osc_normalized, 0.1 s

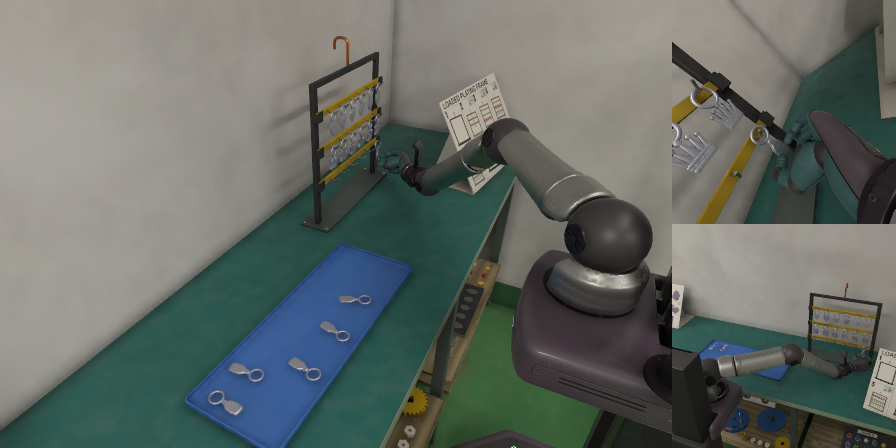R 683 -564 863, 99 2 -12, 2 -100 -1, 8, tips 17 31 106, 18 63 107, 7 45 63, -10 43 56, -22 41 51. Base. Camera 148 719 1496, 40 -74 -54, -89 -46 -1

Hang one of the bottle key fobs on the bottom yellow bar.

[0.002, 0.001, -0.020, 0.000, 0.000, 0.000, 1.00, 0.000, 0.000, 0.000, 0.000, 0.000, 0.000, 0.000, 0.000, 0.000, 0.000, 0.000, 0.000, 0.000, 0.000, 0.000, 0.000, 0.000, 0.000]
